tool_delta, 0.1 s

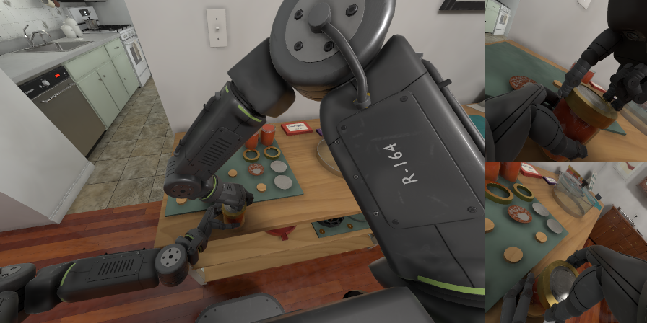R -27 423 244, 0 100 0, 96 0 27, 68, tips 12 -1 105, 20 80 105, 5 80 105, -8 36 47, -18 35 42. L -30 475 242, 90 29 31, 33 -1 -95, 66, tips 12 -1 105, 17 -81 107, 3 -78 106, -11 -78 103, -23 -78 91. Base. Head -11 45. Camera 1282, 0 71 71, 100 0 0

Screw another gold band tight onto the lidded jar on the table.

R500500500500500500486t500509501i499495500m500495500r500500500l500500500 L500500499500500500485t501466496i501510501m500512499r501504500l500499500 B500500500
